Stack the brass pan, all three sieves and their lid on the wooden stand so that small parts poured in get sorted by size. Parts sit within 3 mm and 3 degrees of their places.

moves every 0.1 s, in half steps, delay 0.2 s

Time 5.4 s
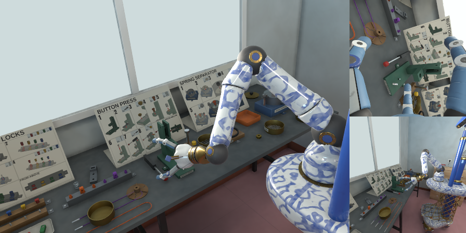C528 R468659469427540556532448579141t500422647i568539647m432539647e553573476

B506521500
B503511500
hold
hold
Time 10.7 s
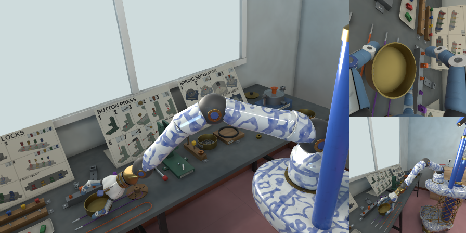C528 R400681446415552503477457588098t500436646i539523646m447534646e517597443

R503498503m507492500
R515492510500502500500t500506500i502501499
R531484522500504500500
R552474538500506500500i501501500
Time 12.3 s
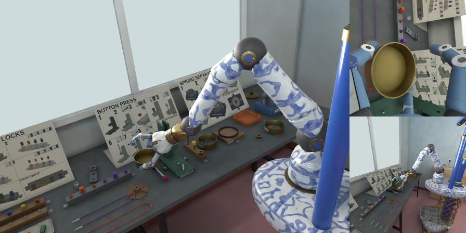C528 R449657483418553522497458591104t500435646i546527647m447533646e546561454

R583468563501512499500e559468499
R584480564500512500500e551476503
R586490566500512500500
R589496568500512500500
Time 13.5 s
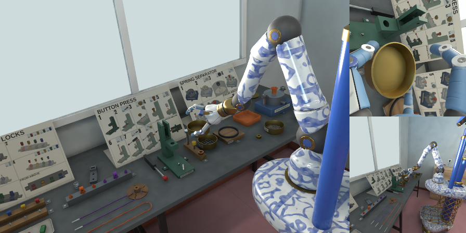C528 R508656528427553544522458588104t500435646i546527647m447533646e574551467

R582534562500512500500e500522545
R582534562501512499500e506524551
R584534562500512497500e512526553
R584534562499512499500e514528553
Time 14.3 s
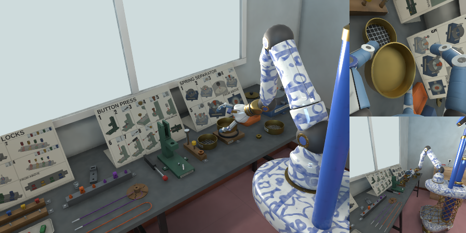C528 R542671554435553555536458583104t500435646i546527647m447533646e578561487

R574530555501512499500
R556522542501510499500
R536514526500506500500
R516506512
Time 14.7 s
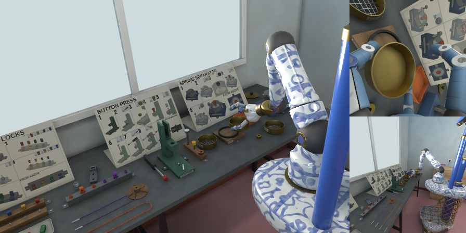C528 R559678567440553560542458580104t500435646i546527647m447533646e583569498

hold
hold
hold
R483500501497500497500
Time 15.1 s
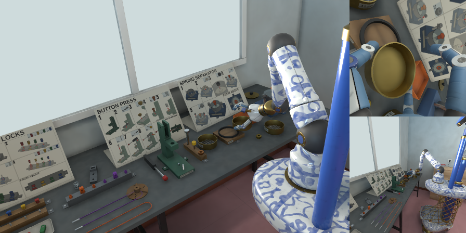C528 R562679570441553561544458579104t500435646i546527647m447533646e585572501

R462504504496500496500e473498492
R441506501493500493500e460496488
R432508498491500492500e459494485
R441512501493500493500e467500492
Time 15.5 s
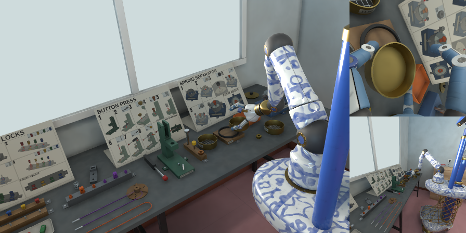C528 R555680570443557559542459581104t500435646i546527647m447533646e580571499

R456514507494500495500e477508498
R474514509e485512505
R485514511e489514509
R492510509
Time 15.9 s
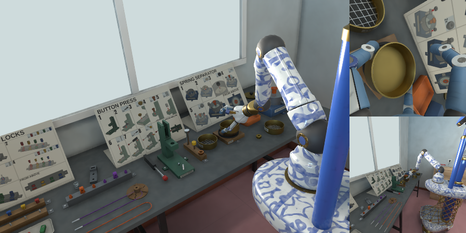C528 R545684571445562556541461583104t500435646i546527647m447533646e575572499

R495506506501500501500
R497502503503500503500
R499502501506500505500
R500504500506500505500
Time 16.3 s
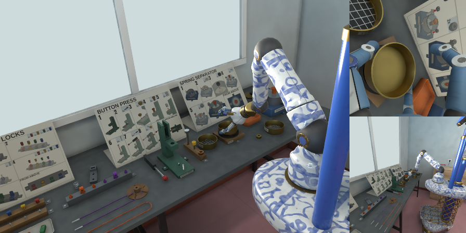C528 R543685572444561557541461582104t500435646i546527647m447533646e574575500

R501504499506500505500
R501504499506500505500
R501504499505500507500
R501502499505500507500
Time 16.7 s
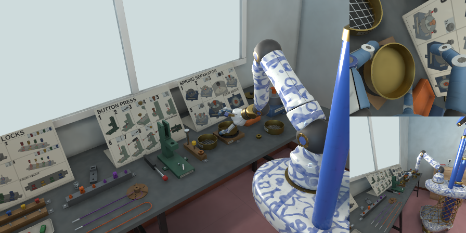C528 R544686572442556559543459581104t500435646i546527647m447533646e574576501

R503504497506500505500
R503506497
Rt500504500m505495500
R500502500t500501500m502498500
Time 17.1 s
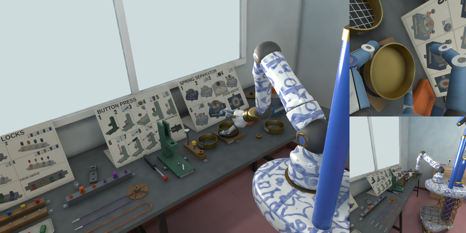C528 R544687572440552561544458579104t500435646i546527647m447533646e574579504

Rt500499500m499500500
Rt500498500i501501500m498500500
Rt500498500i502501500m498500500
Rt500497500i503502500m497501500
Rt500495500i507504500m495502500
Rt500492500i515508500m490504500
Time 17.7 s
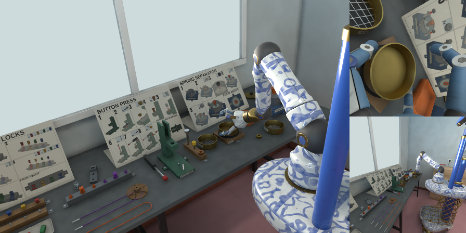C528 R544687572440552561544458579108t500433646i547528647m445534646e574579504

Rt500495500i514508500m492503500
Rm496501500
Rt500501500m500499500
hold
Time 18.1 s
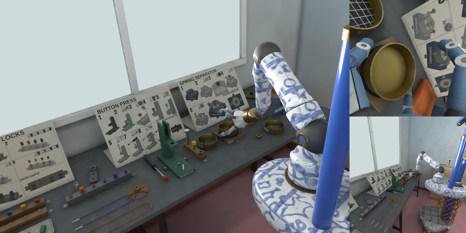C528 R544687572440552561544458579130t500426646i562536647m436538646e574579504

hold
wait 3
R503482497
R505464494t500498500i502501499m498501500
R515446489500502500500t500494500i505503499m495502500
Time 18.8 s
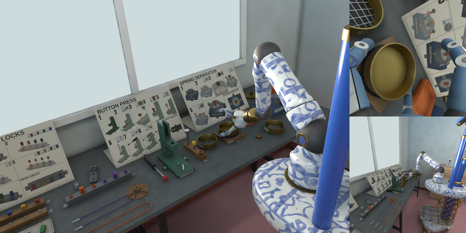C528 R544686571440552561544458579129t500427646i563536647m437537646e574578503

R529436486499506499500t500495501i505503500
R549448487497514497500
R565466493496524499500
R576480498496532499500
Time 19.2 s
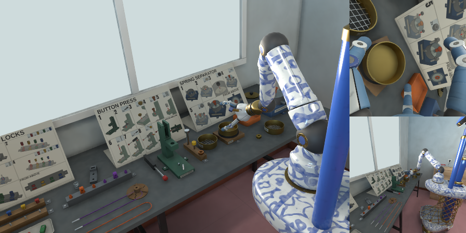C528 R551674569444553564548458577141t500421647i568539646m432539646e579567495

R583488497496534499500e506480478
R585496495497534497500
R583502497496536496500
R585506498494538498500
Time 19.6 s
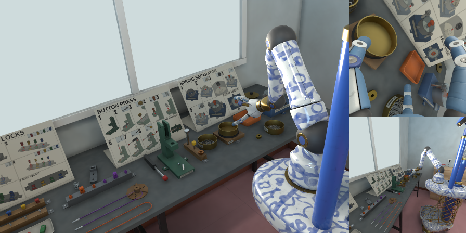C528 R569671569462555574565460564141t500421647i568539647m432539646e581562490

R586508499494536498500
R585516498494536498500
R585520498496536496500
R581526500496534496500
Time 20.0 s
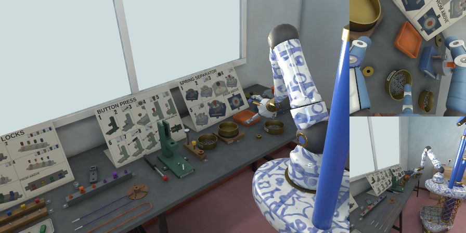C528 R587673569481559579578461548141t500421647i568539647m432539646e583562489

R574530499497532497500
R555526498497524497500
R533520500499516499500
R517512499
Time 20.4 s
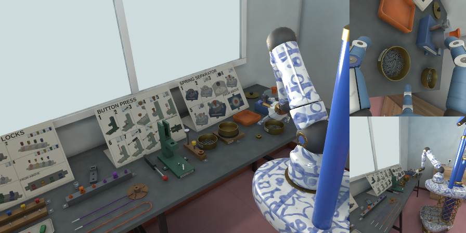C528 R605679568503561579588461528141t500421647i568539647m432539646e582566494

hold
hold
hold
R499508516t500505500i496498500m504498501
R502518531e491524522
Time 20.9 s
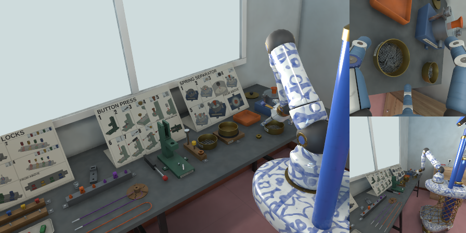C528 R608681568505561579589461525141t500421647i568539647m432539646e582567496

R505528537m504498500
R505532534t500506502i491495503m511494503
R504530525t500499500i499499500m501500500
R501528514t500504501i492495502m507496502
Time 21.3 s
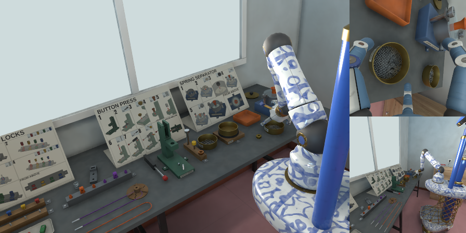C528 R608684574505562579588461525132t500426647i564537647m436537647e581572500

R500526506t500513501i482489501m518490501
R502522504t500501500i500500499m500499500
R500514503t500495498i508505497m491504497
Rt500492498m486505497
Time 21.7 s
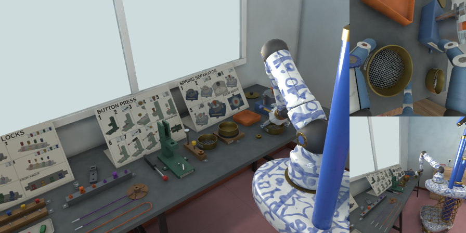C528 R608692578505562579588461525109t500434649i551529649m447532649e581579506

Rm492504497
Rt500505499i498499499m501500499
Rt500511500i492495500m509495500
Rt500509500i495497500m511494500
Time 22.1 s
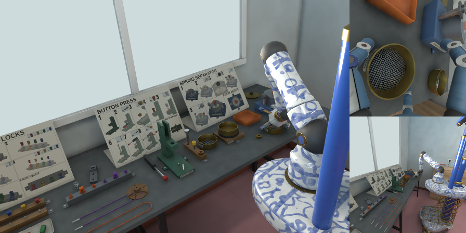C528 R608693578505561579588461525130t500426647i562536646m436537646e581580506

Rt500503500i495497500m505497500
Rt500496501i498499501m502499501
Rt500511502i481489501m517489502
Rt500526500i464479496m536479497
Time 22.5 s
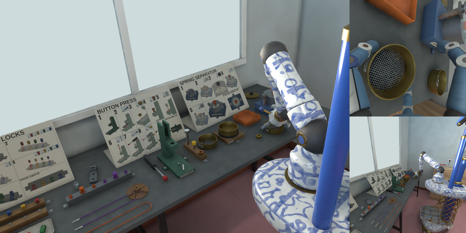C528 R608693578505561579588461525114t500434646i556532646m444533646e581580506

Rt500538497i454474488m547472489
R500496500t500532498i471483492m536472492
R500486500t500532496i490494496m525466492
R500476500t500522498i511506505m507466496
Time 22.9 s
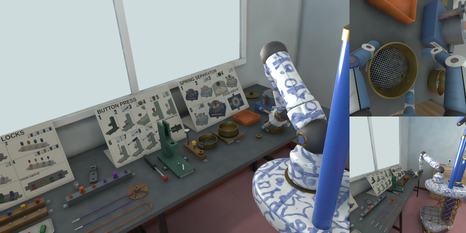C528 R608693578505561579588461525076t500438648i518511641m461538647e581579506

R500462500t501515499i520511507m500471499
R500454500t501511500i521512506m500475500
R501460499t501509501i516509503m503482500
R500472500t501508501i511507501m506486500
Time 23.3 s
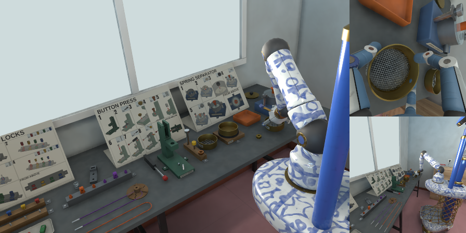C528 R608686578505561579588460525085t500438646i526515645m452536647e582573501

R499484501t500507501i508505500m507489500
Rt500506500i506504500m507490500
Ri505503500m507491500
Rt500506500i504502500m506492500
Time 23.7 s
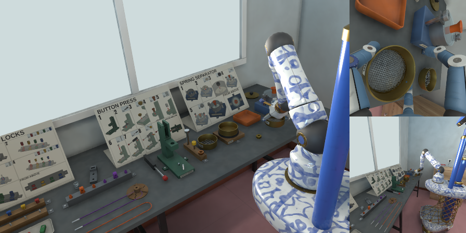C528 R608681578505561579588460525098t500437646i540523647m447533646e583570499

R499498499t500505501i503502500
R484492499500496500500
R466484496500490500500i502501500m506493501
R444476488500484500500e484478473
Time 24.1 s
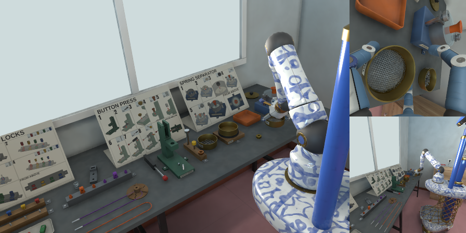C528 R608681578505561579588461525102t500436646i544525647m447533646e583570499

R428470482500480500500
R416468477500476500500
R412470475500474500500
R408480474500474500500
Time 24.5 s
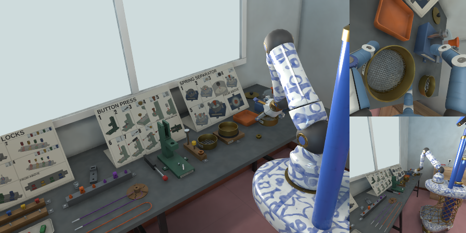C528 R596677575497561579585460534103t500436646i545526647m447533646e580566493

R405488474499474501500
R411496477499474501500
R419500479500476500500
R440502484500482500500
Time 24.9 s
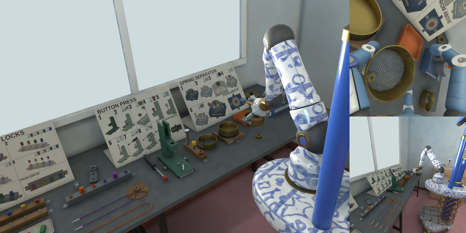C528 R576672570482561577577460550103t500436646i545526647m447533646e578561486

R460500488500488500500
R483500495e490500499
R496500499499498501500e493500499
Re499500499
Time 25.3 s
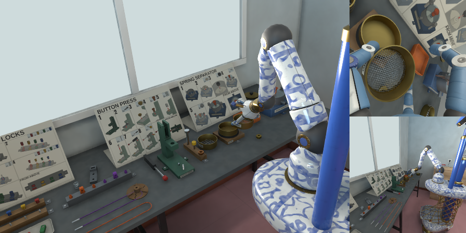C528 R562672566472561574569460560103t500436646i545526647m447533646e575560484

hold
R497498500
R482500508497500497500
R463502518493498496500
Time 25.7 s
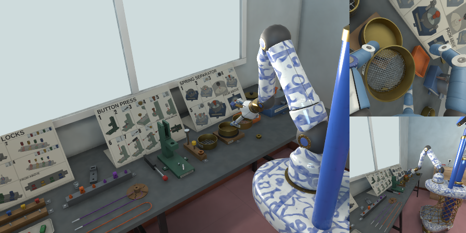C528 R561672565471562573569461561103t500436646i545526647m447533646e574560484

R442506523486498495500
R434508527484500494500
R442510526488500495500
R459512525491500498500
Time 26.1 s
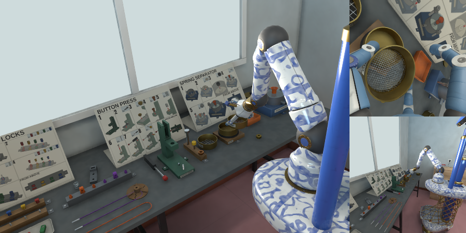C528 R551674569472568568567463564103t500436646i545526647m447533646e570562485

R479514521
R490514515
R496510510
R498504509
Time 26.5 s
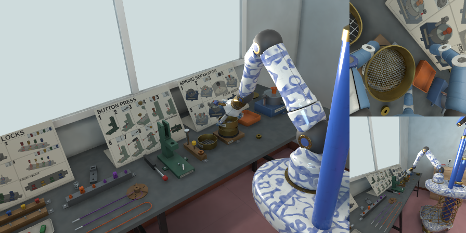C528 R544676574474572564567465566103t500436646i545526647m447533646e569565487

R499504504504500501500
R499504501507500501500
R500504500509500502500
R501502499507500504500
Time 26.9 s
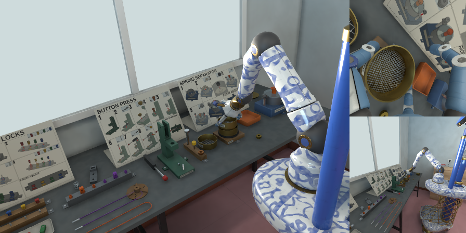C528 R543678576473571565567465566103t500436646i545526647m447533646e567567489

R500502497507500504500
R500502497507500504500
R501504496507500501500
R501504496506500502500
